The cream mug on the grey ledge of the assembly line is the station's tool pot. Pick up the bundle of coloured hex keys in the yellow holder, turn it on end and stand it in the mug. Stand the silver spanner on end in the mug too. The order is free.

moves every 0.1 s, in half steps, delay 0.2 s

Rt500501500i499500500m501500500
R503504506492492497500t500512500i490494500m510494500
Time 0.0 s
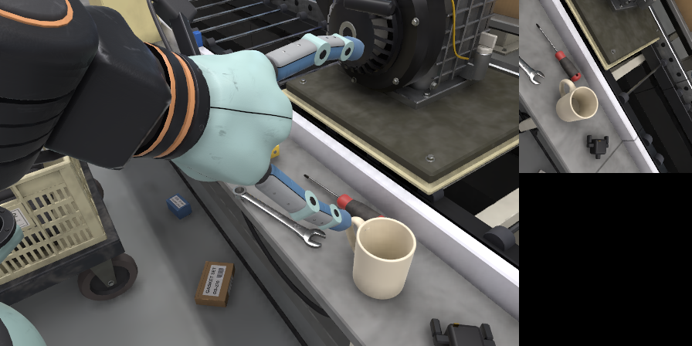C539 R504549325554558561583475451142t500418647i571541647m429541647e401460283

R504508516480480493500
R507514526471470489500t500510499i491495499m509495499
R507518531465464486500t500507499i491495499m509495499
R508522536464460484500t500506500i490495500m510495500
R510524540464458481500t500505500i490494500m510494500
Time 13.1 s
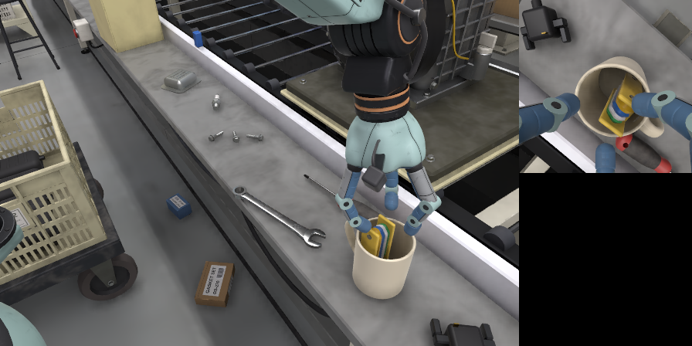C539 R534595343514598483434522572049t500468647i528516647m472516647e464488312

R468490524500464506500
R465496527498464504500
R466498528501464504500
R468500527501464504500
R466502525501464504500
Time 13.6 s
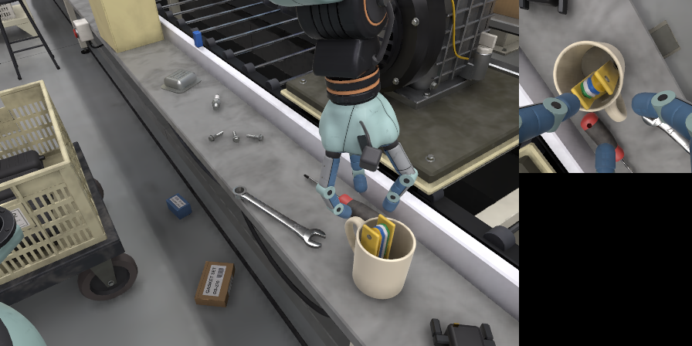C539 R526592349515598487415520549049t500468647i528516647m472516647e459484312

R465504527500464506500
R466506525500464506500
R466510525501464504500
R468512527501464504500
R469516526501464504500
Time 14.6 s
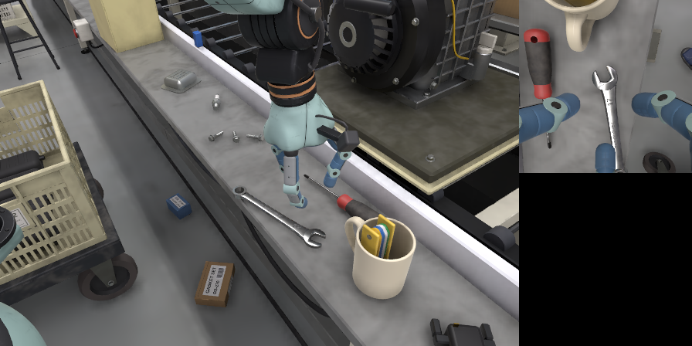C539 R508599364512599497403511481049t500468647i528516647m472516647e454482317

R481534515501464504500
R482536513501464504500
R485538511501466504500
R490538507501466504500
R496534504501470504500
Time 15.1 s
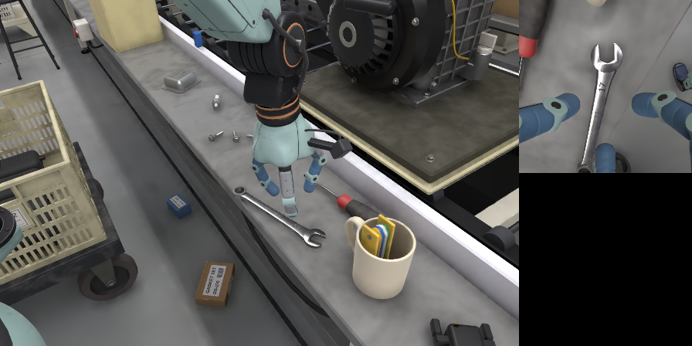C539 R503608368509600501413508452048t500468647i528516647m472516647e456484320

R499526501500478503500
R499516501499486501500
R499506501
hold
hold
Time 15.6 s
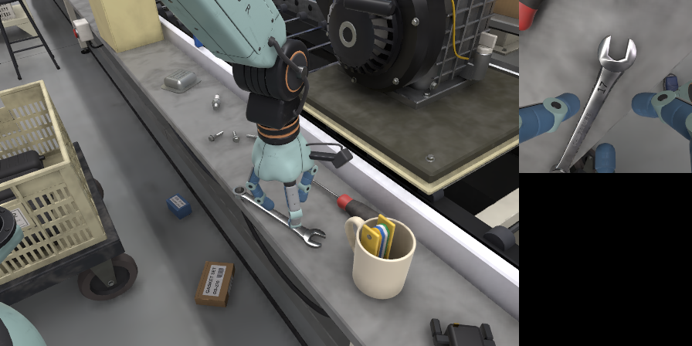C539 R502615369506600502425506434048t500468647i528516647m472516647e460489322

R500504500
R497524500
R494544500
R493548501
R494538503
R499528501
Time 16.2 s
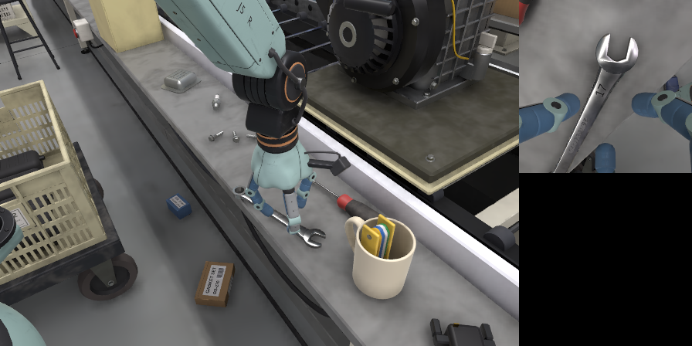C539 R501621369506600502425506434048t500468647i528516647m472516647e462492325

R500520500
R500510500
hold
Rt500505500i495498500m503498501
hold
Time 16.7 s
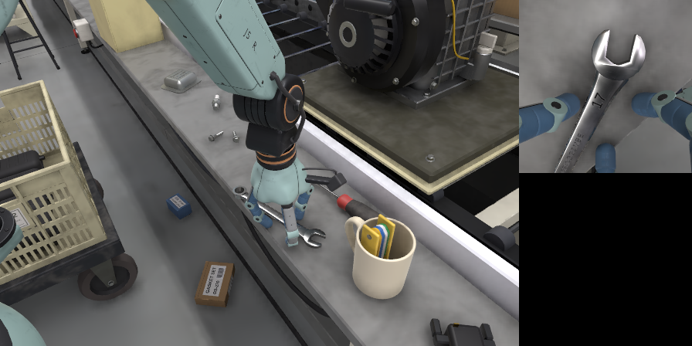C539 R501626369505600502425506434048t500468647i528516647m473516646e463495326

Rt500505500i496498500
Rt500505500i496497500m504498500
Rt500501500i496497500
Rt500499500i496497500m504498500
Ri496497500
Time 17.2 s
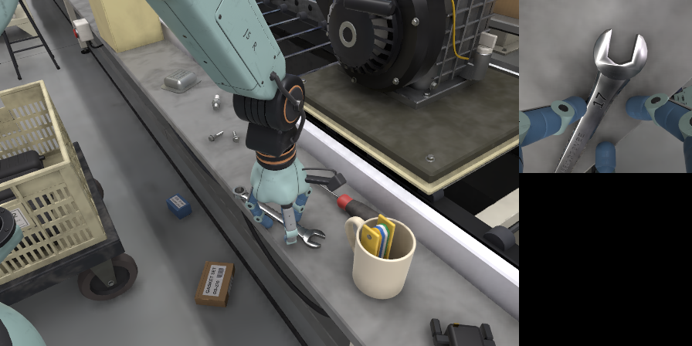C539 R501626369505600502425505434037t500475647i522513647m475514646e464495326

Ri496498500m503498501
Ri496498500m503498501
Ri496498500m498501501
Ri496498500
Ri496498500
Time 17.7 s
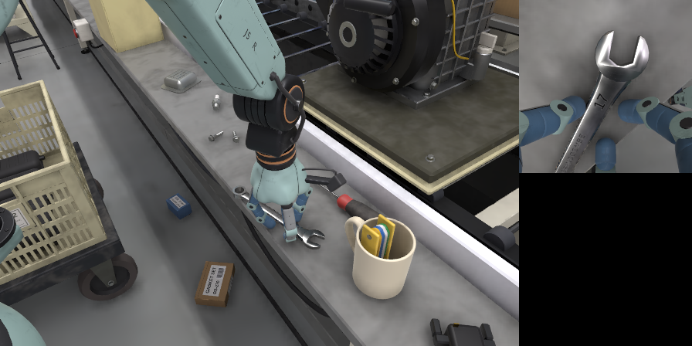C539 R501626369505600502425505434032t500473647i517510647m478513646e464495326

Ri496498500
Ri496498500
Ri496498500
Ri496498500
Ri496498500
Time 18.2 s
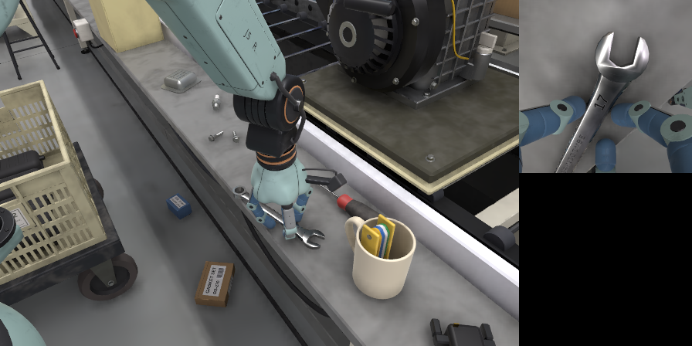C539 R501626369505600502425506434028t500473647i511507646m477513646e464495326

Ri496497500
Ri496497500
Ri496497500
Rt500504499i497498498m503498500
Rt500507498i495497496m506496498
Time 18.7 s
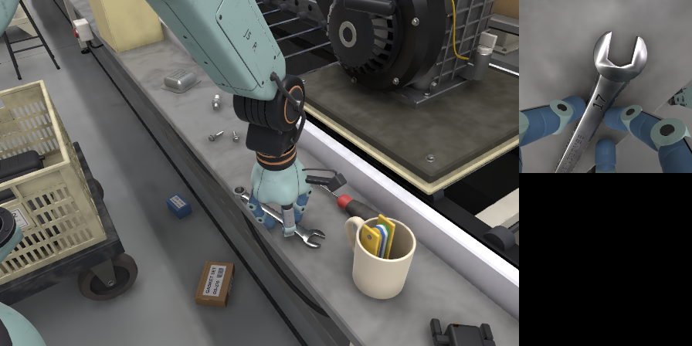C539 R501626369505600502425506434024t500473647i505504647m477513646e464495326

hold
Rt500506498
hold
Rm501500500
hold
hold
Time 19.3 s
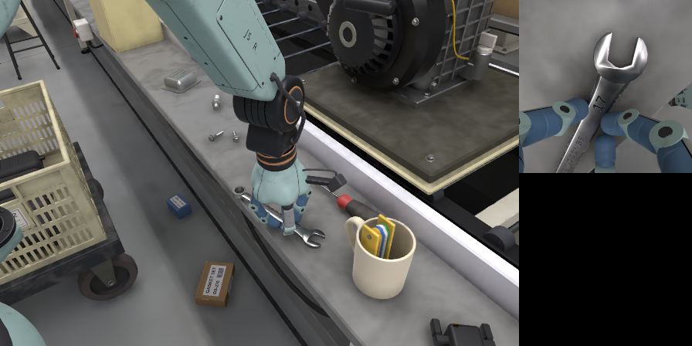C539 R501627369506600502425506434016t500476646i502504644m483510644e464495327

R497502500501502501500t500504499i500498499
R497500497503502503500t500501499i508502501m497501501
Rt500498500i517508502m495503502
Rt500497501i520509503m494503503
Ri516508502m496503502
Rm496502502
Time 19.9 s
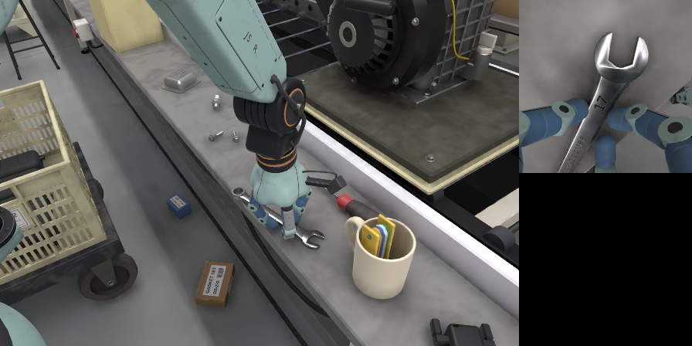C539 R501627369505600504424506435028t500475646i515509645m480511645e464495326

Ri507504501m496503501
Rm496503501
Rt500505500i499499501m502499501
hold
Rt500505500i497498501
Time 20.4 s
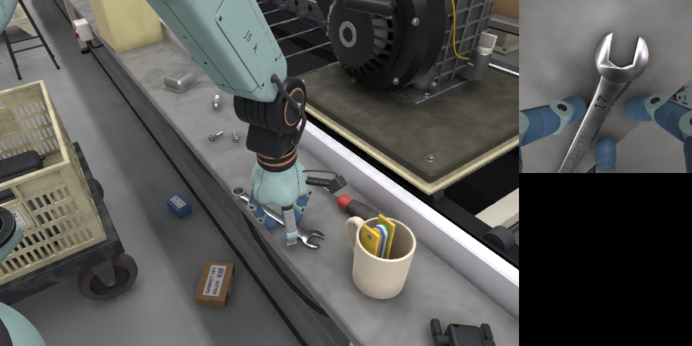C539 R501626369505600504424506435035t500474647i523513646m479513646e464495326

Rt500499500i496498500m504497500
Rt500498500i495498500m504497500
Rt500498500i495498500m504497500
Ri496498500m504498500
Ri496497500m504498500
